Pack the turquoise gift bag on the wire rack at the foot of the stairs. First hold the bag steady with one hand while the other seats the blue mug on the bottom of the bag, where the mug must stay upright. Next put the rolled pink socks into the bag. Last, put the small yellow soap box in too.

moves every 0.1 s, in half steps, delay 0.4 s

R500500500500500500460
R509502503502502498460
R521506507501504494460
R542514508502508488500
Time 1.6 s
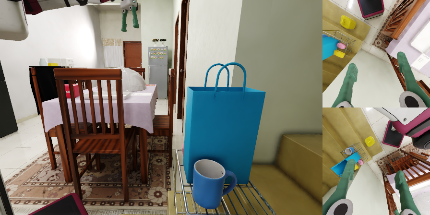C516 R450435358500600500429500571100e452408306 L457455461500600500429500571100e400419455

R564520510503512481460
R583526512503516477460
R592528508500518474460
R594526508502520473460
R592526508504520473467
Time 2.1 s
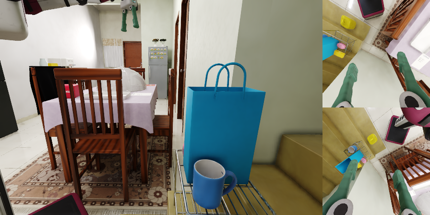C516 R457437360507600501433503574085e453410306 L457455461500600500429500571100e401419455

R584524507506524475500e502500500
R574522505509530478500e500504500
R559522505514540484500e532544513
R548524509519550491500e539558518
R542528508524560496500e526540514
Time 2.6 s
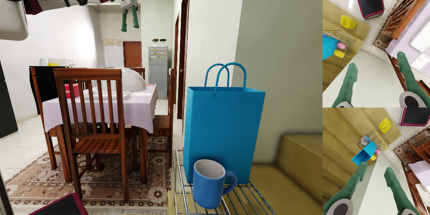C516 R482445362528596500450515585041e459416308 L457455461500600500429500571100e400419455

R535530507526564498500
R529530506526566498500
R527530506526566498500
R527532506526564498500
R529534506526564498500
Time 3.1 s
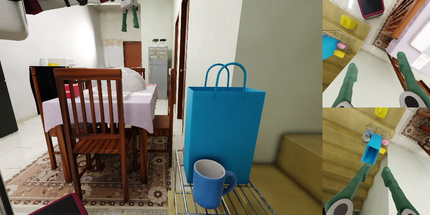C516 R497453364537593500494502600030e464425311 L457456461500600500429500571100e400419455

R529536504526564500500
R527536504526564500500
R527536504526566498500
R525538504526566498500
R523540505526564500500
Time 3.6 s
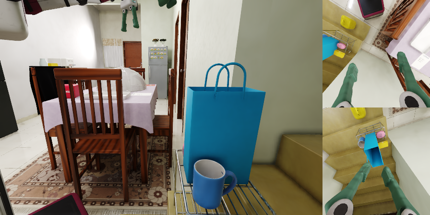C516 R505463365537593500558477578030e468435313 L457455461500600500429500571100e400419455

R523540505526564500500
R523542505526564498500
R523542505526564498500
R521542503526564500500
R519544503526564500500
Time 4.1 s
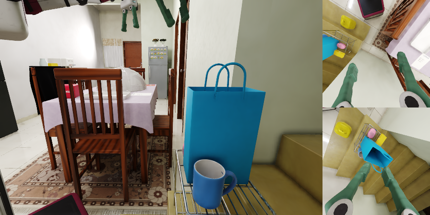C516 R512473366537593500589465528030e470442315 L457455461500600500429500571100e400419455

R517546504526566498500
R514548502526566498500
R514548502526564498500
R514548502526564500500
R512548502526564500500
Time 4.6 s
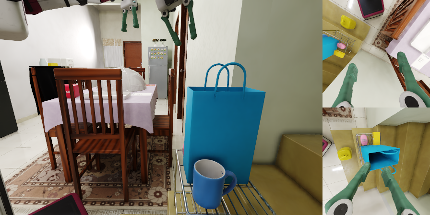C516 R518485367537593500586466463030e471451317 L457455461500600500429500571100e400419455

R510550502526564498500
R509550503526564498500
R507548503524560498500
R504540501520550499500
R502528502516536500500
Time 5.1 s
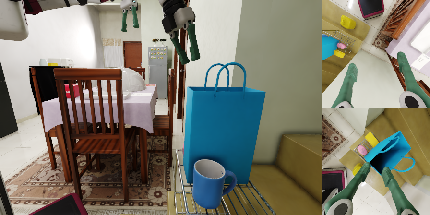C516 R522499368537593500546481413030e470460319 L457455461500600500429500571100e400419455

R502516500510522500500
R500508500
hold
hold
hold
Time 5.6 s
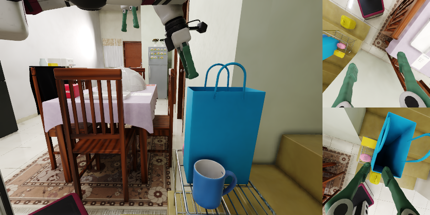C516 R524510368537593500501500400030e468467321 L457455461500600500429500571100e400419455

R499504506
R500512512500500500494
R508524515
R517534516
R522544509
R521550503500502498500
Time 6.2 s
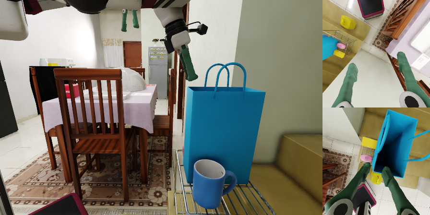C516 R524511369537593500500500400030e468469321 L457455461500600500429500571100e400419455

R514550500
R508544499
R504534497
R502522500
R500510500
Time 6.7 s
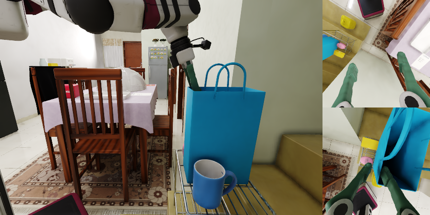C516 R528522372537593500499500400024e467475328 L457456461500600500429500571100e400419455

hold
R500500500
R500500500500500500476
hold
hold
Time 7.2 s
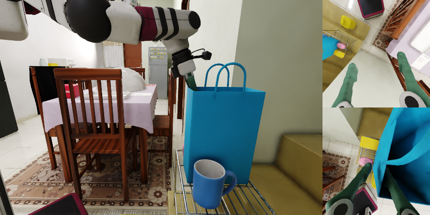C516 R529529371537593500499500400024e466479330 L457455461500600500429500571100e400419455

hold
hold
hold
hold
hold
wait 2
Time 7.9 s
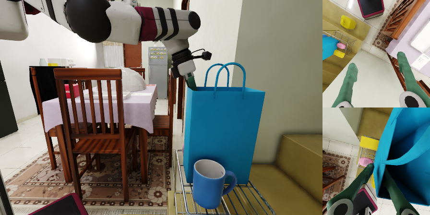C516 R529529371537593500499500400009e466479330 L457455461500600500429500571100e400419455

R500496500
R500488500
R500474500
R500456500
R500438500
R500426502
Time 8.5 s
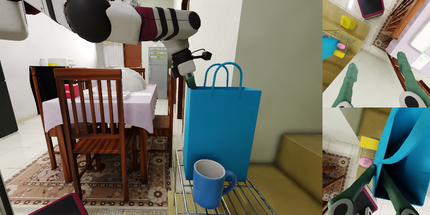C516 R529529371537593500498500400002e466479330 L457455461500600500429500571100e400419455

R498422502
R498428500
R500436500
R500452498
R500468498
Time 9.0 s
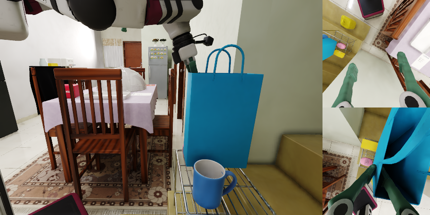C516 R530516371537593500499500400002e469473328 L457455461500600500429500571100e400419455

R498484500
hold
hold
R500500500
R500500500500498500500
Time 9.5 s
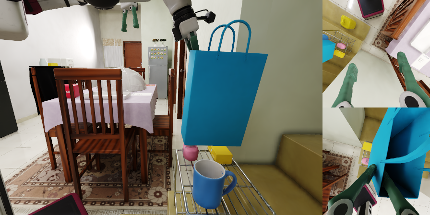C516 R529501371537593500499500400002e472465327 L457455461500600500429500571100e400419455

R497500505498494500500
R491500509498488500500
R486504516498480500500
R481506521496472503500
R478506526497468505500
R476506528497466505500
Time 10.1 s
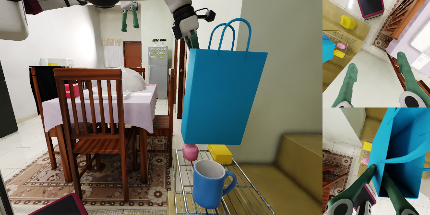C516 R529501372537593500502500400002e472465327 L457455461500600500429500571100e400419455

R476506526498466502500
R475506524498466502500 L500500500500500500460
R473506524498464502500 L502506498498496498460
R473506524498464502500 L505512495495490497460
R474504526498466502500 L511524492493482495500
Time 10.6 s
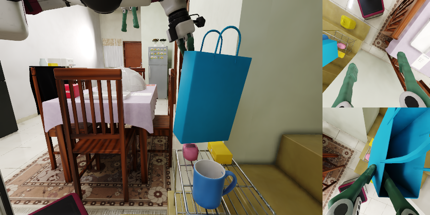C516 R524502378533594507527497404002e471467328 L457455461500600500429500571100e400419455

R473504524498466502500 L514532488489476496460
R473504524500464500500 L516536485487474494460
R473504522500464500500 L516538483485472494460
R473502522500466500500 L515538481483470495460
R473502522500466500500 L513534482483470496467
